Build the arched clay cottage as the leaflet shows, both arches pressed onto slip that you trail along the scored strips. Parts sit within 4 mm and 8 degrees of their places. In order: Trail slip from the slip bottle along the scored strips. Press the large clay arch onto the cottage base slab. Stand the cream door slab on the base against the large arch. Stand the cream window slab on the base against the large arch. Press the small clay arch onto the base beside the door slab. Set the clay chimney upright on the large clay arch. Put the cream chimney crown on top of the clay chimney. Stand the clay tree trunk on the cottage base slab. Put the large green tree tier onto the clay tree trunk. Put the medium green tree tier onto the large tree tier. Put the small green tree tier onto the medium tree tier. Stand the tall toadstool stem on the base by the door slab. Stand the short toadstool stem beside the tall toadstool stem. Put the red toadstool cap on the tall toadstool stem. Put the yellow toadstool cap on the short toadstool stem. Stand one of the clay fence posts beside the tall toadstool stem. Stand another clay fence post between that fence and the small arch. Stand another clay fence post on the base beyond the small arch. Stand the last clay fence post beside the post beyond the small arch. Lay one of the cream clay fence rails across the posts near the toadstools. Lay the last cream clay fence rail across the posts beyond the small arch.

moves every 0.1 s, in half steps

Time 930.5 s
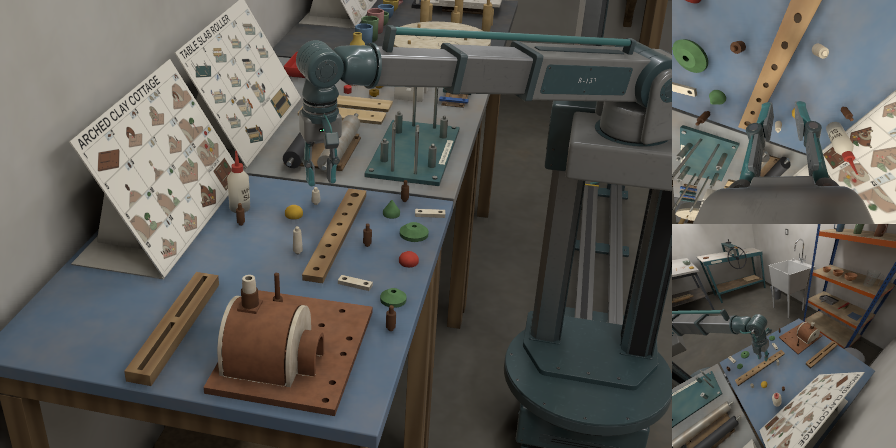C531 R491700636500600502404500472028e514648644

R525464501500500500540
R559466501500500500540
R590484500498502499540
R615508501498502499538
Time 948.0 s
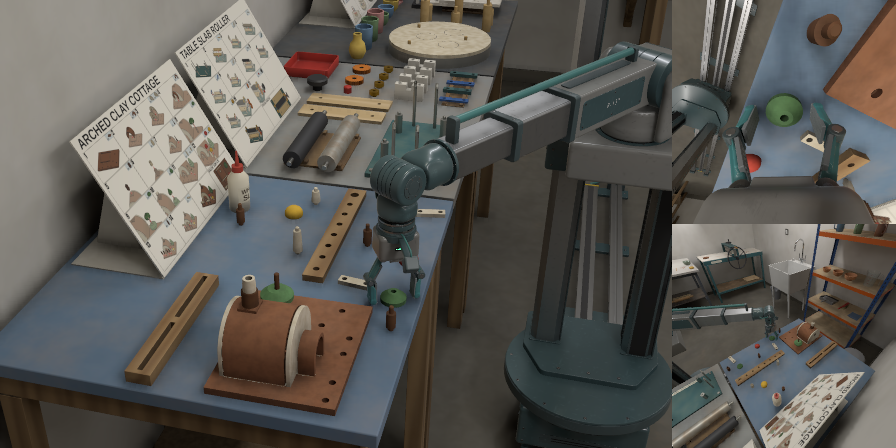C531 R524730580500600500403500474066e543674597

R500500500500500500460
R500500500500500500460
R500500500500500500460
R500500500500500500490
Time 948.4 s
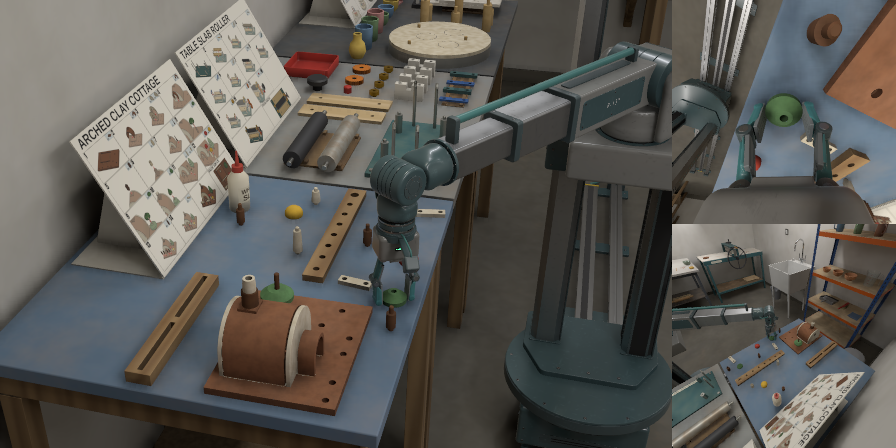C531 R524730580500600500403500474046e543674597

R500500500500500500490
R500500500500500500490
hold
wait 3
R498478499
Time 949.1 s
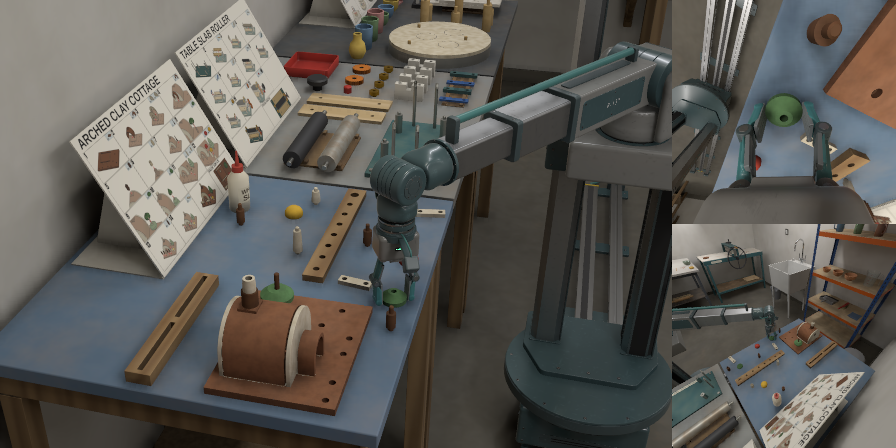C531 R524730580500600500403500474045e543674597

R493452497
R476422495
R459408491
R435406486501498498500
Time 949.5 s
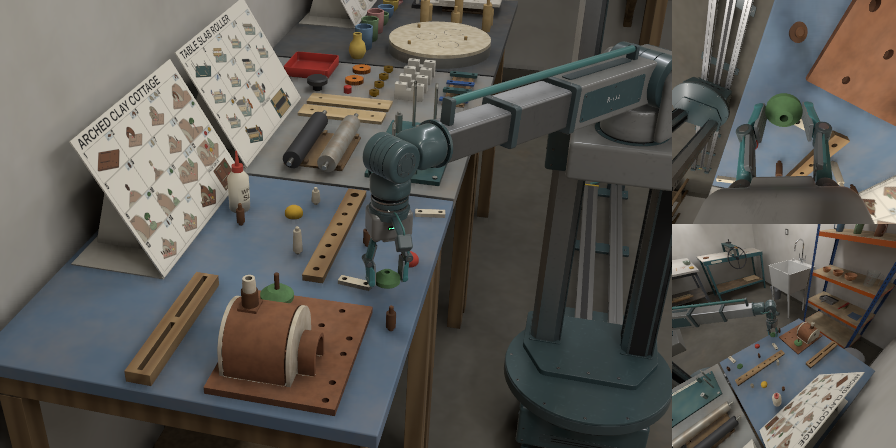C531 R520718579500600500403500474045e540665596

R417414481
R402428477
R392438475500498500500
R388448474
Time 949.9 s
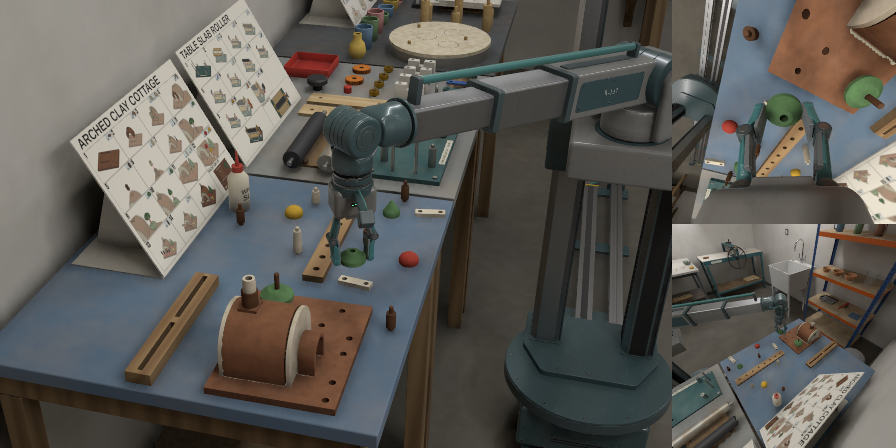C531 R503705575501600500404501473045e524653591

R386454473
R383464474
R386476473
R400496476499498502500
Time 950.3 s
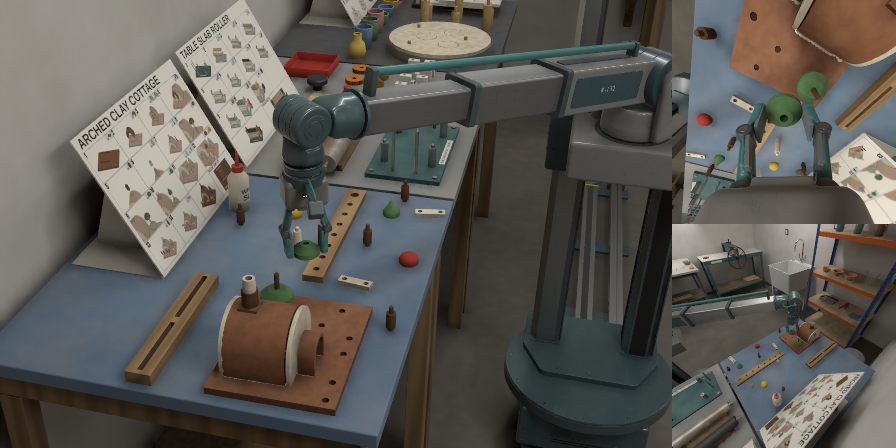C531 R483699570501600500404501473045e505647586

R419514482
R447526488
R469528492
R486520497
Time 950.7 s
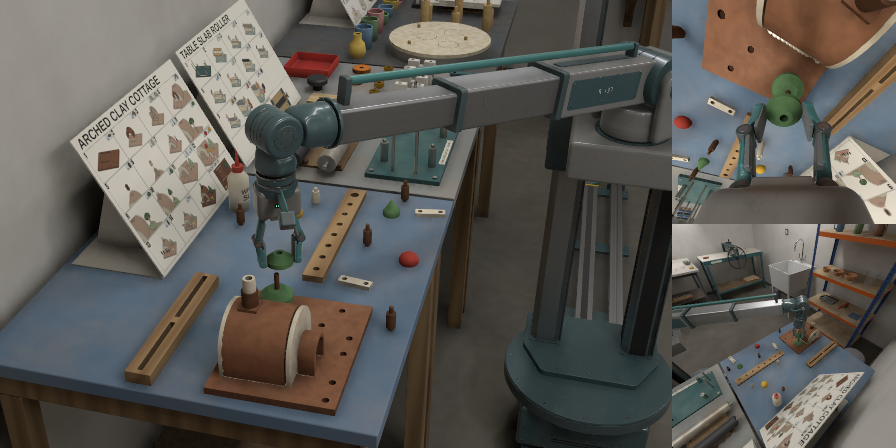C531 R474703568500600500404500472045e495649583

hold
hold
R500502500
hold
hold
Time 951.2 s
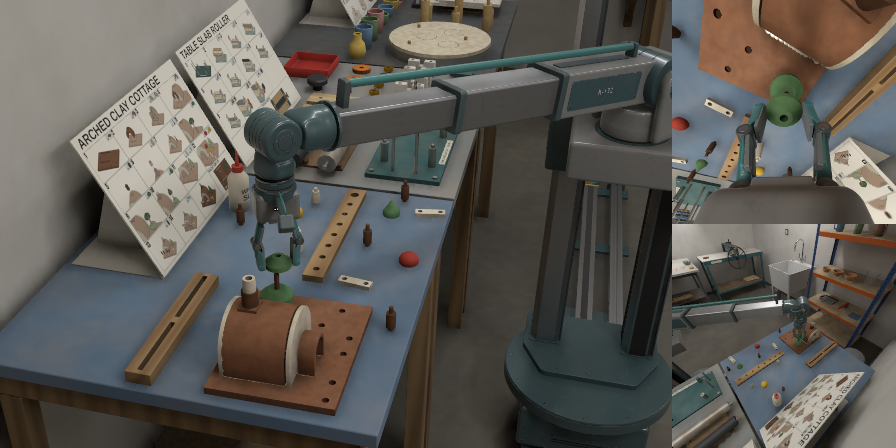C531 R474704568500600500404500472045e494651583

R498506499
R496510500
R496514500
R496514500
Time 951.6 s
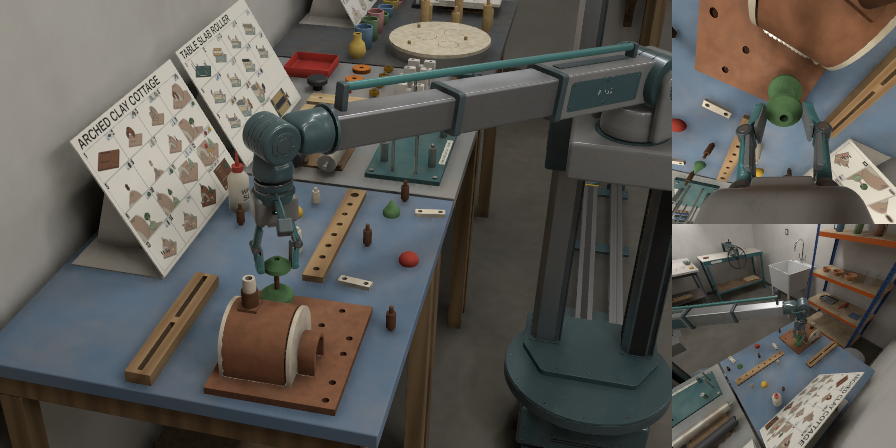C531 R473706568500600500404500472045e494652583

R498512499
R498510499
R498512499
R500516500
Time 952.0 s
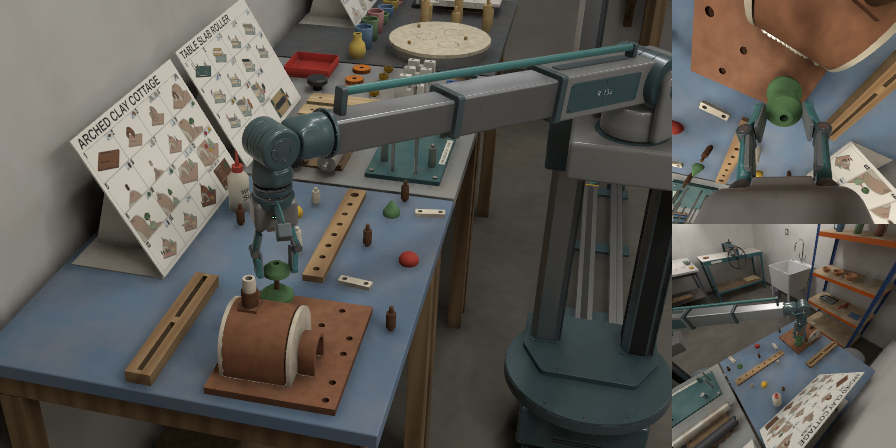C531 R473708568500600500404500472045e493654583

R500524500
R500528500
R500528500
R500524500
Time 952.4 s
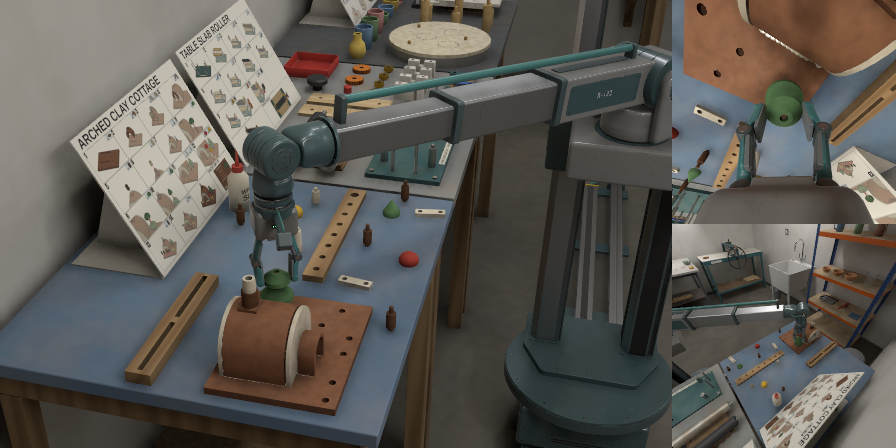C531 R473713568500600500404500472045e493658583

R500522500
R500520500
R500514500
R500508500
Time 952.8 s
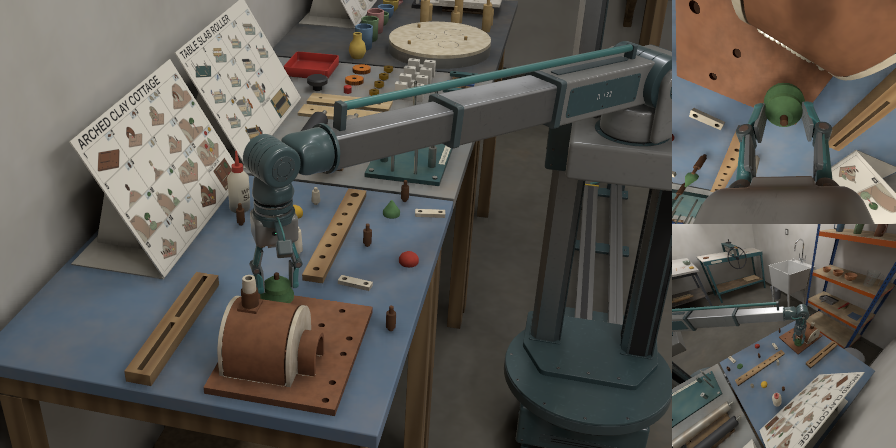C531 R473716568500600500404500472045e493661583

hold
hold
R500504500501500498510
hold
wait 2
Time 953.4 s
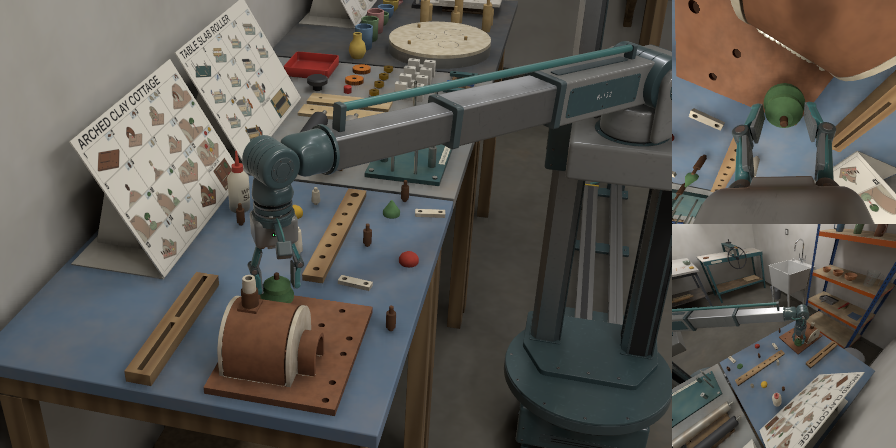C531 R473716568501600500404500472056e493661583

hold
hold
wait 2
R500474500
R501448503
